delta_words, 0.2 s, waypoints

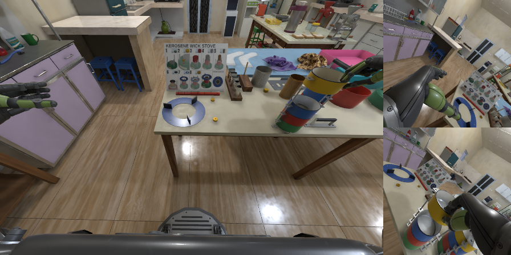R 564 253 422, -21 93 29, -52 -36 78, 0, tips 15 42 123, 24 54 125, 6 54 125, -10 43 56, -22 42 50. L -374 193 276, 66 32 68, 73 -4 -68, 96, tips 15 12 123, 21 -106 124, 4 -106 125, -13 -107 122, -28 -104 102. Base. Camera 541, 0 76 65, 100 0 0

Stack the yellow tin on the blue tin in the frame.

R down 33 away 2 cw 1t508543471i493473485m497474482r500500500l500500500 L right 0 B500500500
